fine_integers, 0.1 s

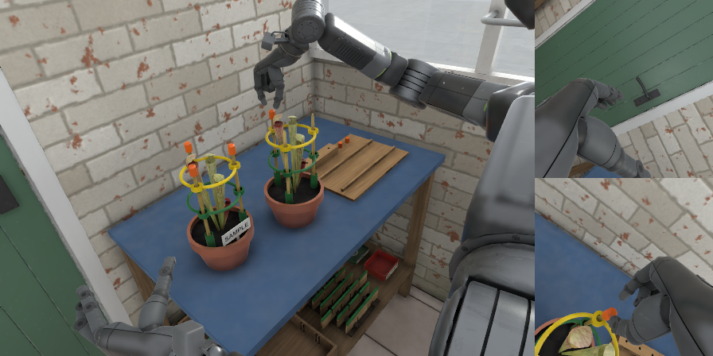R 590 -229 334, 1 5 -100, 99 -12 1, 13, tips 15 27 124, 15 66 126, 7 44 74, -10 40 66, -21 39 60. L 448 306 304, 81 -57 8, -58 -81 10, 96, tips 15 12 123, 21 -106 124, 4 -106 125, -13 -107 122, -28 -104 102. Base. Camera 73 434 679, 53 -63 -56, -80 -59 -9
58980,-22907,33365,-23286,-20623,-677,1307,1509,2701,12427,1534,6650,12568,650,4366,7388,-982,4026,6597,-2134,3902,5956,44806,30586,30405,17786,-4685,18685,9600,1503,1198,12309,2112,-10564,12424,395,-10618,12530,-1256,-10690,12154,-2815,-10440,10220,0,0,0

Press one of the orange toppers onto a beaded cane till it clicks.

58860,-22975,33281,-22657,-20057,-2010,1228,1508,2793,12426,1531,6691,12590,646,4359,7333,-997,4029,6537,-2103,3908,5884,44787,30567,30415,17790,-4698,18691,9600,1502,1195,12310,2112,-10562,12425,395,-10616,12531,-1257,-10692,12153,-2816,-10439,10221,-5,4,1
